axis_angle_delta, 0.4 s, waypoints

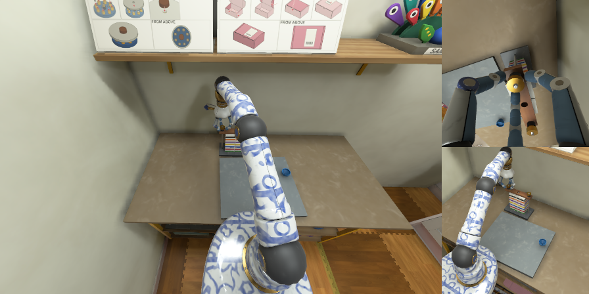R 669 153 211, 1 0 -100, 69 -72 1, 37, tips 0 -26 147, 23 13 147, -23 13 147. Base. Camera 18 152 777, 66 1 -75, 1 -100 0

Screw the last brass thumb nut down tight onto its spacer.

position: 0.0 0.0 0.0; rotation: -0.01 0.00 1.00 50.6; index: 0.0 0.0 0.0; middle: 0.0 0.0 0.0
base: 0.0 0.0 0.0
